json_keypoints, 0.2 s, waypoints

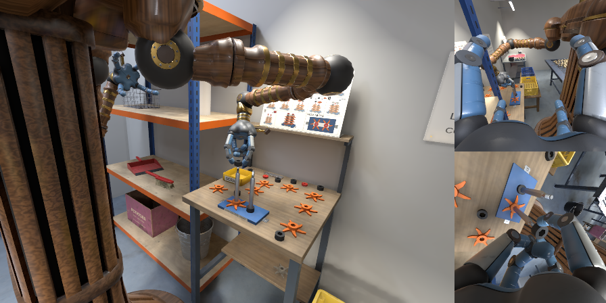R 483 -154 210, -40 -23 -89, -90 30 33, 0, tips 0 23 144, 34 -2 179, -1 33 179, 27 1 109. L 299 304 550, -6 -100 5, -74 7 67, 195, tips 0 110 179, 110 0 179, 0 -110 179, -110 0 179. Base. Camera -200 -653 495, 74 61 -28, 65 -76 4
{"right": {"points": [531.6, -126.9, 315.9, 492.3, -157.4, 206.3, 474.4, -151.4, 212.9], "thumb": [0.0, 22.8, 144.4], "index": [33.8, -1.7, 179.1], "middle": [-1.4, 33.3, 179.2], "ring": [27.4, 1.0, 109.0]}, "left": {"points": [306.1, 424.0, 544.3, 220.2, 312.1, 622.2, 378.7, 296.6, 477.2], "thumb": [0.0, 109.7, 178.8], "index": [109.8, 0.0, 178.8], "middle": [0.0, -109.7, 178.9], "ring": [-109.8, 0.0, 178.8]}, "base": [0.0, 0.0, 0.000]}

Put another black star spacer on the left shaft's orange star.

{"right": {"points": [534.3, -128.7, 296.6, 492.6, -158.8, 187.7, 474.9, -152.4, 194.5], "thumb": [0.0, 26.0, 140.3], "index": [25.3, 5.2, 175.5], "middle": [5.5, 24.5, 175.4], "ring": [26.3, 0.0, 113.2]}, "left": {"points": [306.3, 424.0, 544.3, 220.4, 311.9, 622.1, 378.9, 296.6, 477.1]}, "base": [-0.2, 0.1, 0.000]}
